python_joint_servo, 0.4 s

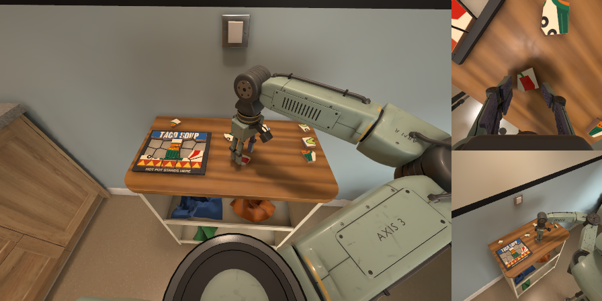R joints 65 106 -80 122 109 -90 11, 621 -8 901, 0 1 -100, 73 -69 -1, 56. Torso joints 614. Base. Camera 234 9 1341, 66 8 -75, 12 -99 0
arm.servo_j([1.135, 1.845, -1.395, 2.123, 1.905, -1.565, 0.199])
arm.gripper.move(0.056)
torso.move(0.614)
base.move(0.000, 0.000, 0.000)

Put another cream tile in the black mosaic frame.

arm.servo_j([1.134, 1.837, -1.414, 2.129, 1.885, -1.558, 0.205])
